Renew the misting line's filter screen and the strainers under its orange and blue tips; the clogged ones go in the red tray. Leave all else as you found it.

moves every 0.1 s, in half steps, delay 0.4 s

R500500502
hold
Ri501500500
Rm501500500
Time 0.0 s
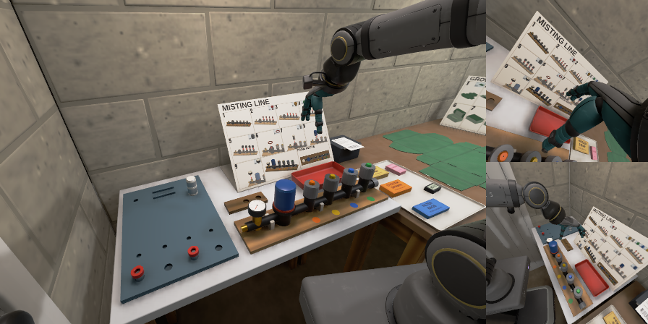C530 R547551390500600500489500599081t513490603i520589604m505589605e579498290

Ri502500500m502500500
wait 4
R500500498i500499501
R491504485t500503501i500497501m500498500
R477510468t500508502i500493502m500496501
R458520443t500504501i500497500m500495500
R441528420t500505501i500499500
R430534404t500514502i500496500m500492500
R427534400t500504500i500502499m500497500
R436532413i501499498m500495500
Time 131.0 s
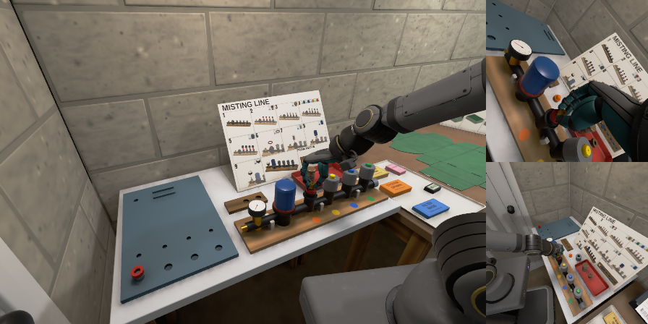C530 R547587370500600500430500572008t512529604i520548605m505551605e595500292

Rt500498500i500502500m500501500
Rt500498500i500502500m500502500
Rt500497500i500503500m500503500
Rt500494500i500508500m500506500
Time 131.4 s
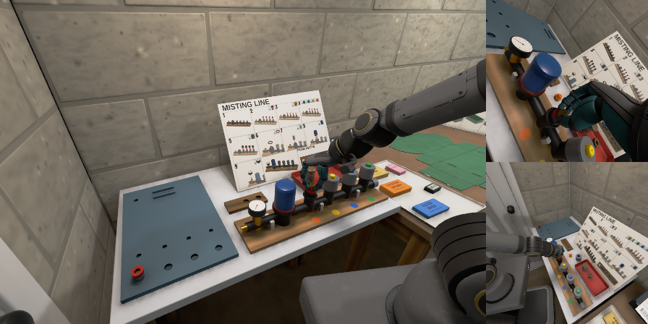C530 R547588371500600500430500572009t512529604i520549605m505552605e595499294

Ri500508500m500507500
Rm501507500
Rt501498500m501502500
Rm501499500
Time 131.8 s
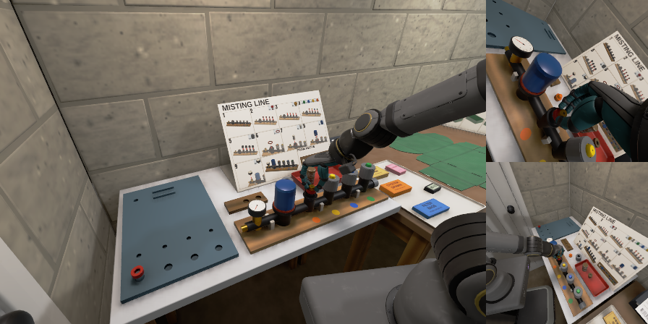C530 R547588371500600500430500572015t512526604i520552605m505554605e595499294

Rm500498500
hold
hold
R500480502
R495464507500498500500t500497500i500502500m500502500
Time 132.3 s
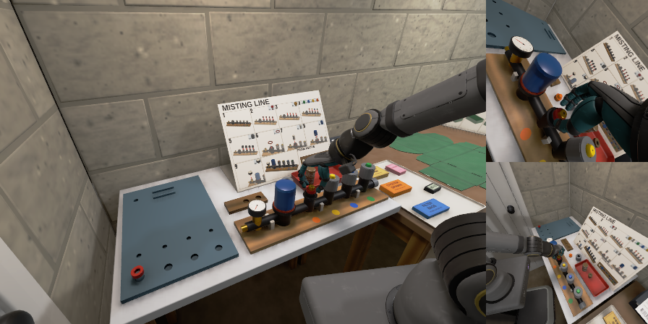C530 R547589371500600500430500572026t513521604i520559605m506559605e595499294

R477470529498488500500
R457494551498476498500
R447522561498472498500t500497500i499502500m500502500
R451532561502474498500m500502500e303502555
R458530555506478501500i500501500e300520540
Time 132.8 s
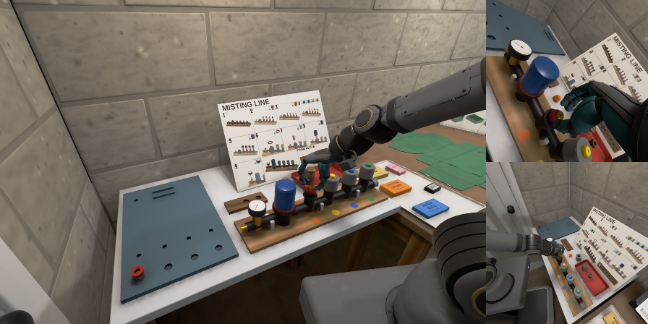C530 R547585371500600500430500572028t513520604i520560605m505560605e595500293

R461546551509480502500i500502500m500502500e338538546
R461558551505480503500
R461570549503478504500i500501500
R467568541500482502500
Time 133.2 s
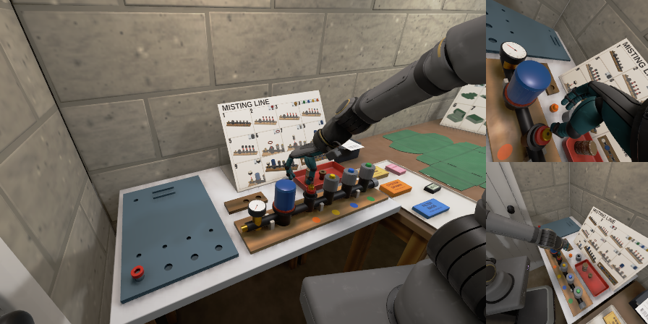C530 R539587379502600498421503561035t513514604i520562605m505562605e578498302

R477556527498488502500t500499500
R489536514500494502500
R495522505
R500512502
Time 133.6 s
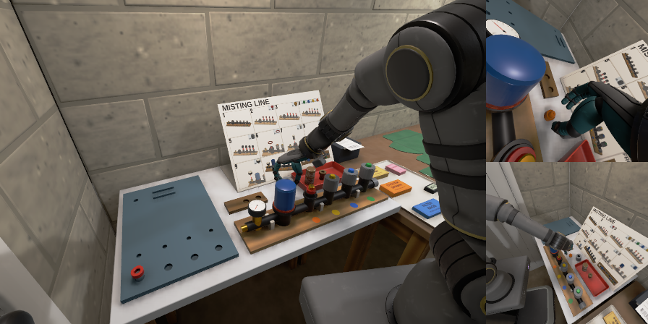C530 R532597387501600500414501551035t513516604i520563605m505564605e553505310

R502508502
hold
hold
hold
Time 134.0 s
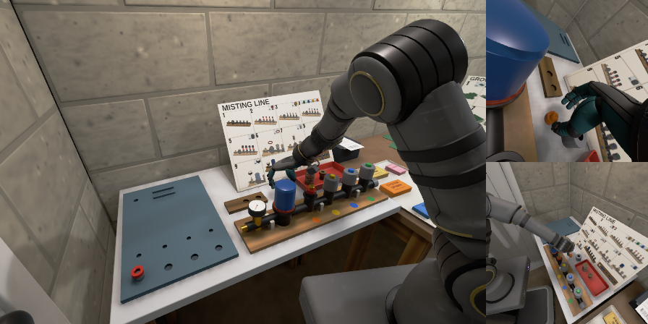C530 R530603390500600500412500547036t513515604i520563605m505564605e548510317

R500516500
R502534500
R502542500
R502538500t500502500i500497500m500497500
R502524500t500508500i500492500m500491500
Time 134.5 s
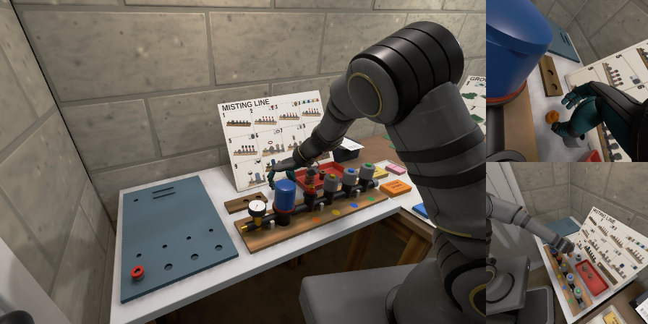C530 R530604390500600500412500548036t513515604i520563605m505564605e547511317

R502516500t500504500i500496500m500496500
Rt500505499m500498499
Rt500500501i500498500m500498500
Rt500502501i500495500m500495500
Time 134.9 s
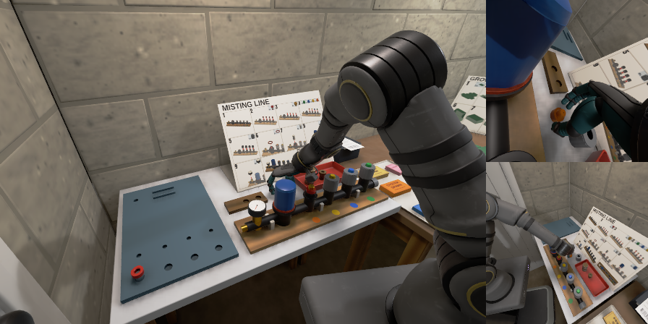C530 R530609390500600500412500548035t513515604i520563605m505563605e546513320

Rt500502501
Rt500505500i500496500m500496500
Rt500503499i500499499m500499499
R500488500t500508498i499497499m500498499e497500495
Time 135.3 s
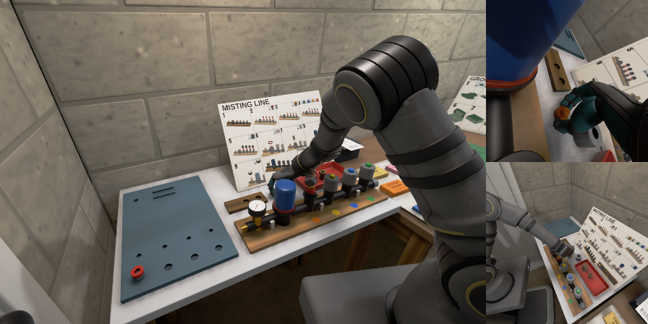C530 R530611390500600500412500548025t513521604i520558605m505558605e545514321

R502466500t501512497i499495499m500495498
R505434495t501513497i499494499
R512400489t501512497i499493498m500494498
R528380474m500493498
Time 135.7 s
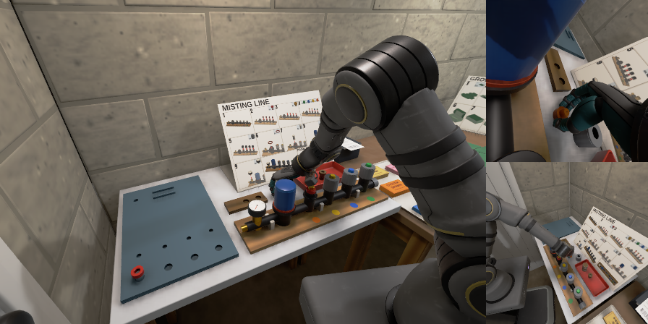C530 R530611390500600500412500548020t513521605i520554605m505554605e545514321

R544376455e600432417
R557396440
R562432433496500501500
R561462435e707476453
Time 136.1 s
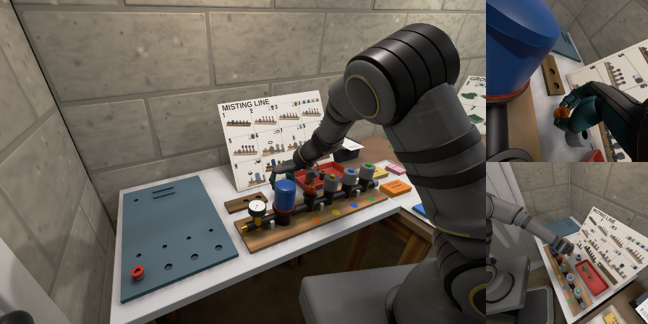C530 R531603389500600500412500548018t513523604i520554606m506554605e548510316

R552482445e687498465
R542488457500498500500
R531492469
R520496480
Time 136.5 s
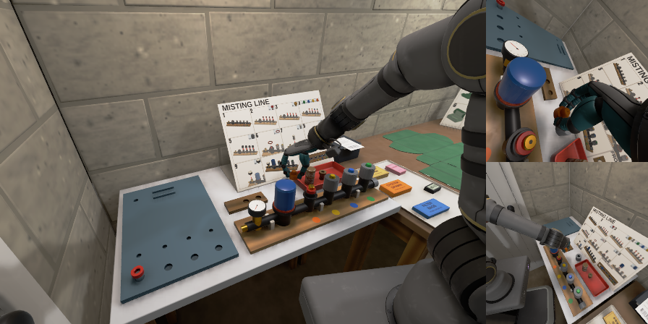C530 R538585381500600501412500548018t513523605i520553605m506553605e568499303

R512498489
R507500495
R504500497
hold
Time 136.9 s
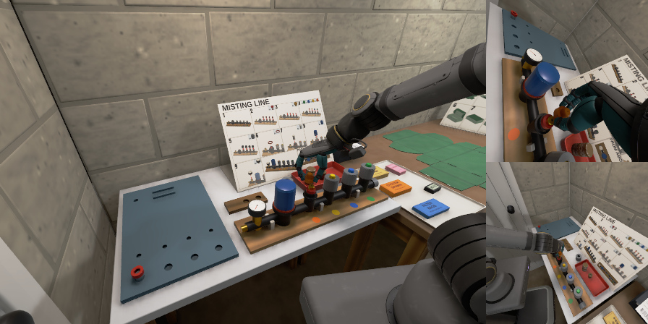C530 R546583373500600500412500547018t513523605i520553605m506553605e593499298

hold
hold
R500512502
R498522502
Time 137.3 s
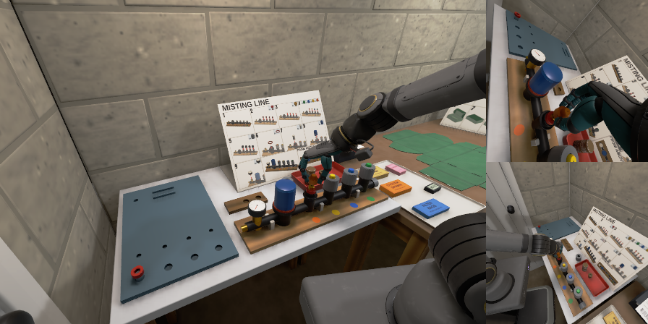C530 R547583371500600500412500547018t513523605i520553605m506553605e596500296

R498528502
R498526502
R500520502
Rt501509498i500496499m499496498
R502506502500502500500t500503499i500499499m500498499
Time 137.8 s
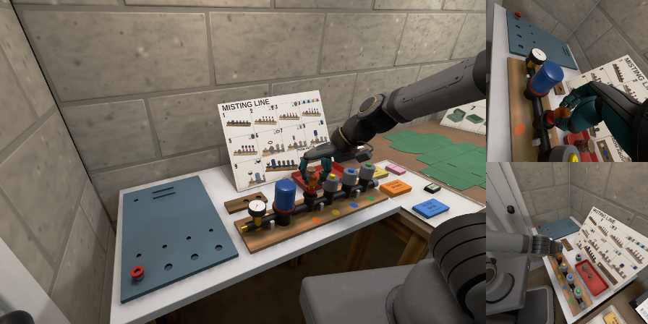C530 R547584371500600500412500547018t513523605i520553605m506553605e595500297

Rt500499500i500501500m500501500
Rt500499500
Rt500498500i500502500m500502500
Rt500498500i500503500m500503500
